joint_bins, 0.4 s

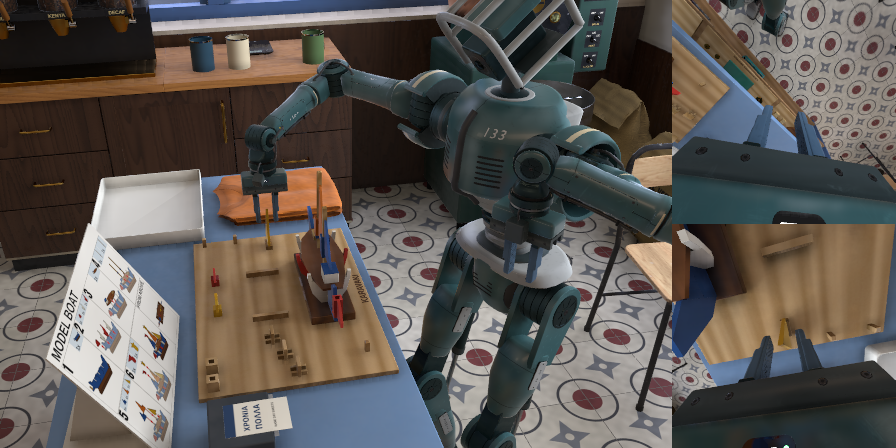R joints 99 79 -113 103 -87 72 -47, 410 -412 966, 3 9 -100, 94 -35 0, 32. L joints 114 82 -85 137 -66 107 -106, 270 299 1153, -1 0 -100, -26 96 0, 32. Torso joints 467. Base. Camera 1048 955 1809, -45 -74 -50, -85 53 -1

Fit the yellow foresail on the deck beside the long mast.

128 128 128 128 128 128 128 1 128 128 128 128 128 128 128 75 128 128 128 128
